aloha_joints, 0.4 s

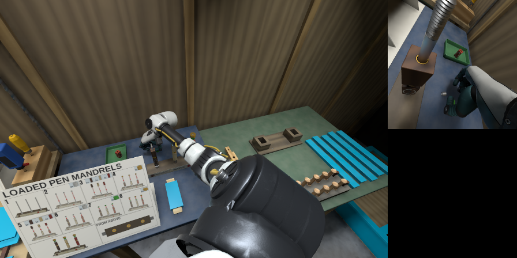R joints 23 31 65 51 -66 -44, 507 -429 844, -5 -1 -100, 88 46 -5, 16, tips 17 25 106, 17 68 108, 6 44 74, -10 40 66, -21 39 60. Torso joints 447. Base. Head -58 45. Camera 35 -74 1552, 38 -60 -71, -85 -53 0
[0.403, 0.536, 1.142, 0.898, -1.159, -0.776, 0.17, 0.017, 0.025, 0.106, 0.017, 0.068, 0.108, 0.006, 0.044, 0.074, -0.010, 0.040, 0.066, -0.021, 0.039, 0.060, 0.447, 0.000, 0.000, 0.000, -1.009, 0.782]

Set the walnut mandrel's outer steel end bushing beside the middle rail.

[0.410, 0.509, 1.144, 0.851, -1.190, -1.050, 0.14, 0.017, 0.027, 0.106, 0.018, 0.066, 0.108, 0.006, 0.044, 0.074, -0.010, 0.040, 0.066, -0.021, 0.039, 0.059, 0.447, 0.000, 0.000, 0.000, -1.009, 0.782]
